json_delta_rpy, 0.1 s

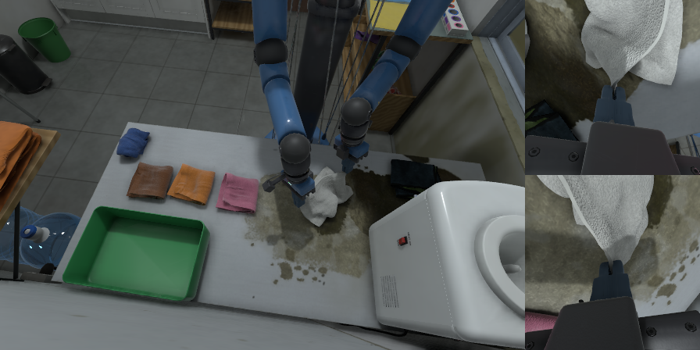R 535 -31 831, 23 22 -95, 69 66 31, 3. L 390 121 831, 22 21 -95, -68 -66 -31, 2. Base. Camera 824 -121 1540, -45 -5 -89, -15 99 2

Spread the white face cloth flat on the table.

{"right": {"position": {"x": 0.9, "y": -5.2, "z": 7.7}, "rotation": {"roll": 0.0, "pitch": -0.5, "yaw": -1.5}, "grip": 0.00}, "left": {"position": {"x": 5.0, "y": -1.1, "z": 8.8}, "rotation": {"roll": 0.0, "pitch": -0.5, "yaw": -1.5}, "grip": 0.00}}
